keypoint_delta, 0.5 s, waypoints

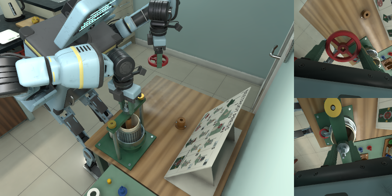R -90 563 528, 0 100 0, 83 -1 -55, 31. L 36 497 762, 0 100 0, 6 0 -100, 88. Base. Camera 1578, -2 69 72, 100 3 0

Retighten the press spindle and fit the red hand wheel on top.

R499492500490500506510500492 L499497493500500510501500491 B500500500
